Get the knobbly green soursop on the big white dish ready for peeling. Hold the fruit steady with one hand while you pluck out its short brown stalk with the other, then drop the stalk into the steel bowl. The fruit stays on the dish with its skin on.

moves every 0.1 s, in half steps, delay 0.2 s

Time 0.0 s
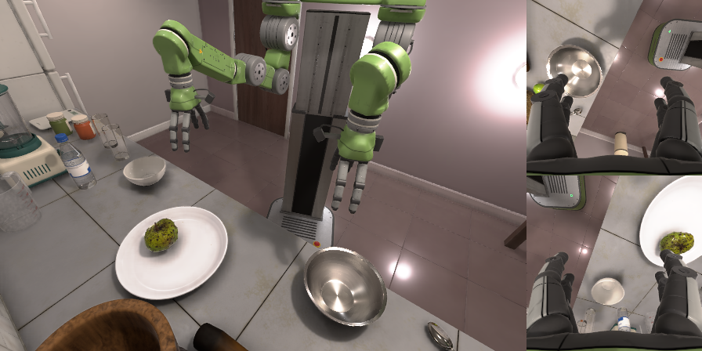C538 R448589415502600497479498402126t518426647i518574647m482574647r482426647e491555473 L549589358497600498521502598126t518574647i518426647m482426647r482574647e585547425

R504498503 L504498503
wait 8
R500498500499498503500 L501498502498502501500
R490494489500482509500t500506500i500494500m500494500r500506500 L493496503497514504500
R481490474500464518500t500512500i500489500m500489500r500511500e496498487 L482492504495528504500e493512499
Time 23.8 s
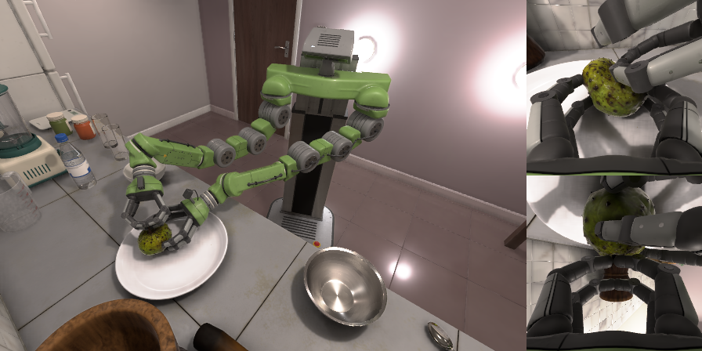C538 R426628355524550416596501528000t519492630i518508631m482505629r482495629e462630455 L430641360426524437435500576082t519548647i518450647m482462647r482553647e543623440

R504490500 Li502523498m502517497r502478499
Li502523498m502517497r502478499
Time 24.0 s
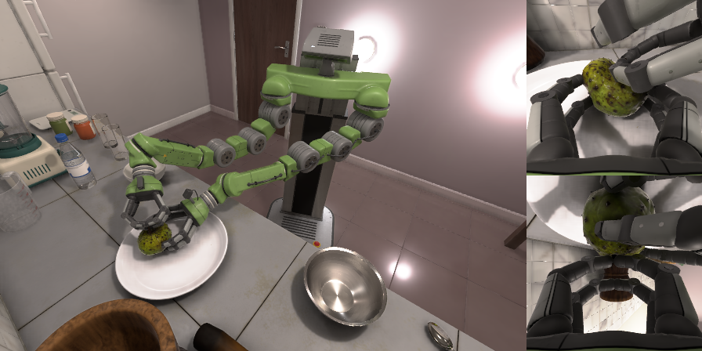C538 R426628355524550416596501528000t519492630i518508631m482505629r482495629e462630455 L430641360426524437435500576082t519548647i518450647m482462647r482553647e543623440

Li502523498m502517497r502478499
R503492501 Li502523498m502517497r502478499
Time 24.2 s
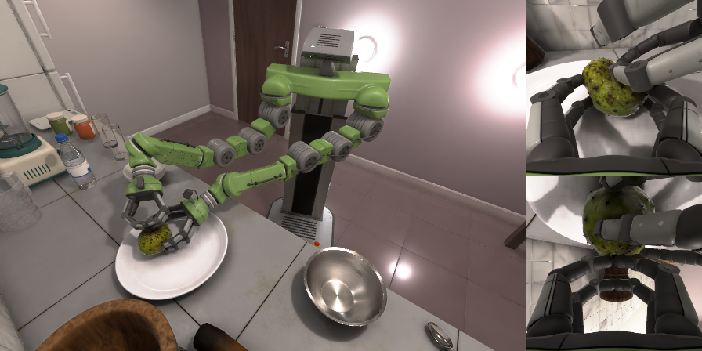C538 R426628355524550416596501528000t519492630i518507630m482505629r482495629e462630455 L430641360426524437435500576082t519548647i518450647m482462647r482553647e543623440

Li502523498m502517497r502478499
Li502523498m502517497r502478499
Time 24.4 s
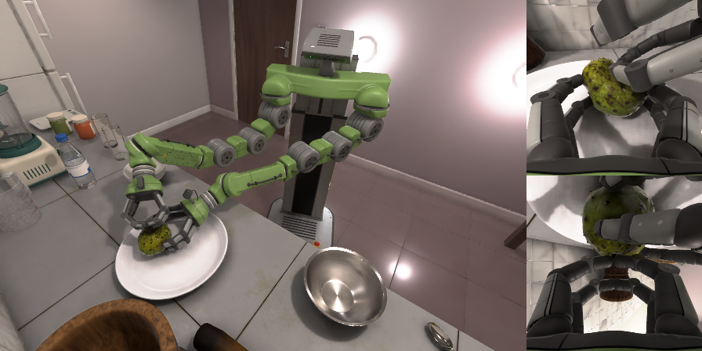C538 R426628355524550416596501528000t519492630i518507630m482505629r482495629e462630455 L430641360426524437435500576082t519548647i518450647m482462647r482553647e543623440

R504490503 Li502523498m502517497r502478499
R504488500 Li502523498m502517497r502478499
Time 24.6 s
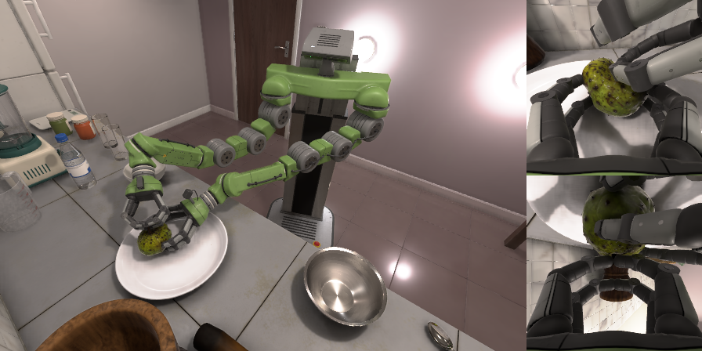C538 R426628355524550416596501528000t519492630i518507630m482505629r482495629e462630455 L430641360426524437435500576082t519548647i518450647m482462647r482553647e543623440

R504488500 Li502523498m502517497r502478499
R504486500 Li502524498m502517497r502478499
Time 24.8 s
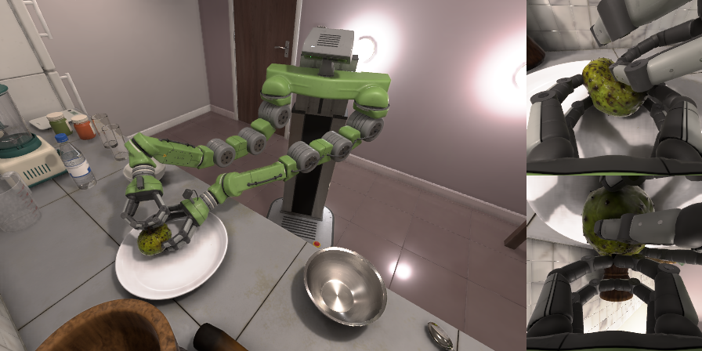C538 R426627354524550416596501528000t519492630i518507630m482505629r482495629e462630455 L430640360426523437435500576082t519548647i518450647m482462647r482553647e543623440

R504486500 Li502524498m502517497r502478499
R504486500 Li502524498m502517497r502478499
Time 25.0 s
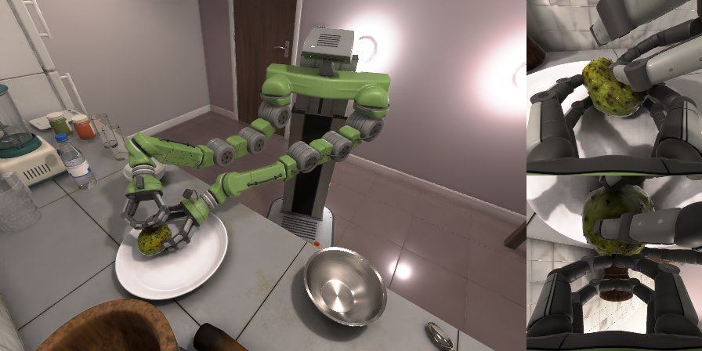C538 R426627354524550416596501528000t519492630i518507630m482505629r482495629e462629455 L430640360426523437435500576082t519548647i518450647m482462647r482553647e543623440

Li502524498m502517497r502478499
Li502524498m502517497r502479499
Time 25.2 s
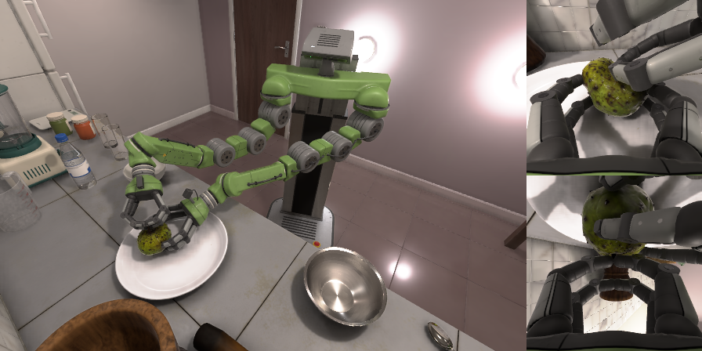C538 R426627354524550417596501528000t519492630i518507630m482505629r482495629e462629455 L430640360426523437435500576082t519548647i518450647m482462647r482553647e543623440

R504488500 Li502524498m502517497r502479499
Li502524498m502517497r502478499
Li502524498m502517497r502479499
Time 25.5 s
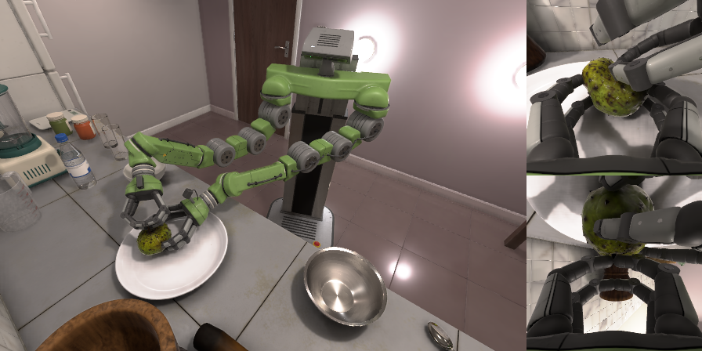C538 R426627354524550417596501528000t519492630i518507630m482505629r482495629e462629455 L430640360426523437435500576082t519548647i518450647m482462647r482553647e543623440

R504486500 Li502524498m502517497r502478499
R504486500 Li502524498m502517497r502478499
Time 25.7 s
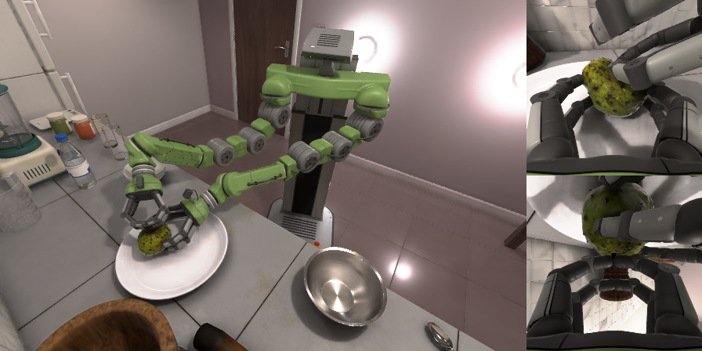C538 R426627354524550416596501528000t519492630i518507630m482505629r482495629e462629455 L430640360426523437435500576082t519548647i518450647m482462647r482553647e543623440

R506484499 Li502524498m502517497r502479499
R505484497 Li502524498m502517497r502479499
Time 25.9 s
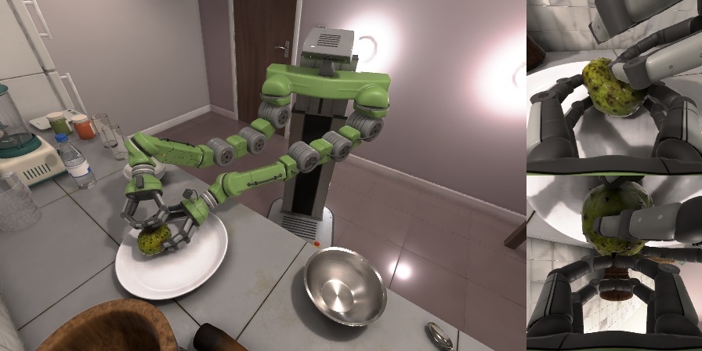C538 R426626354524550417596501528000t519492630i518507630m482505629r482495629e462629455 L430640360426523437435500576082t519548647i518450647m482462647r482553647e543623440

R505482497 Li502524498m502517497r502479499
Li502524498m502517497r502478500
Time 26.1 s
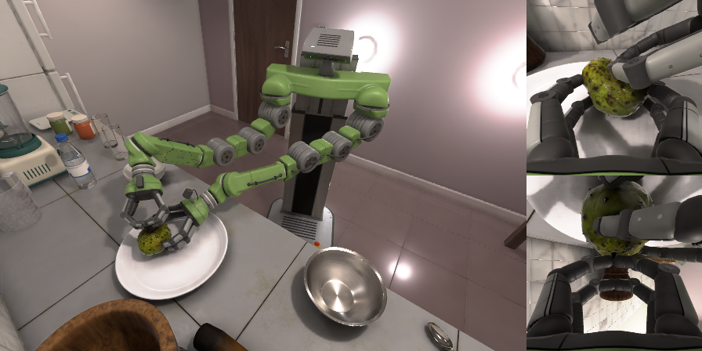C538 R426625354524549416596502528000t519492630i518507630m482505629r482495629e462628454 L430641360426524437435500576082t519548647i518450647m482462647r482553647e543623440

Li502524498m502517497r502478500
Li502524498m502517497r502478499
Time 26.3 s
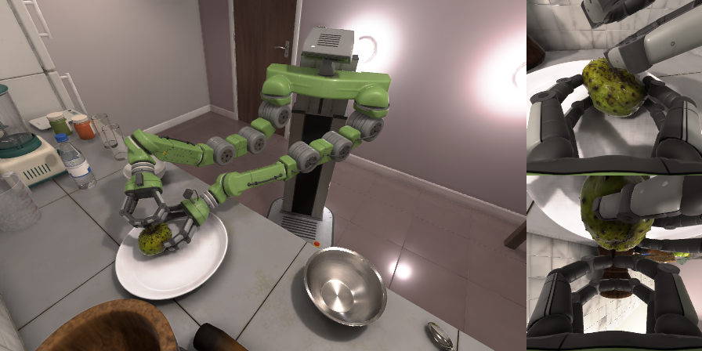C538 R427624354523549416596502528000t519492630i518507630m482505629r482495629e462627454 L431641360426524437435500576082t519548647i518450647m482462647r482553647e543624440

Li502524498m502517497r502478499
Li502524498m502517497r502478499
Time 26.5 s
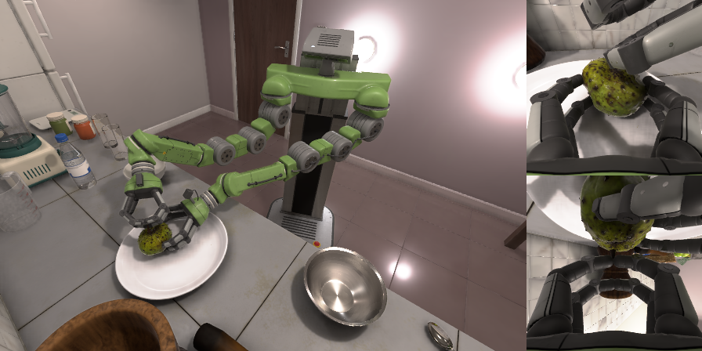C538 R426624353523549416596502528000t519492630i518507630m482505629r482495629e462627454 L430641360426524437435500576082t519548647i518450647m482462647r482553647e543624440

Lt499491499i502518499m502513498r502484500
R503496501 Lt500497500i501506500m501504499r501494500
R503492501 Lt500501500i500499500m500499500r500501500
R504488503 Lt500501500i500499500m500499500r500501500
